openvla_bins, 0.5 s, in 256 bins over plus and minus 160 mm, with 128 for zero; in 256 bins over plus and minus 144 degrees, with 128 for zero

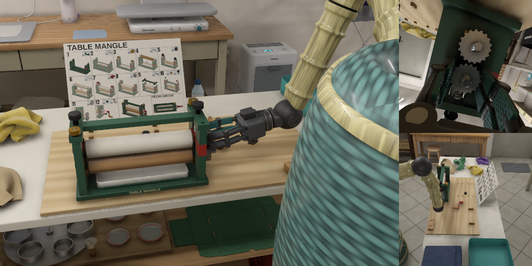R 36 7 1159, -95 27 -14, 26 49 -84, 47. Base. Camera 706, 2 -87 -49

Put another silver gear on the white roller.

128 129 128 128 128 128 131 128 128 128
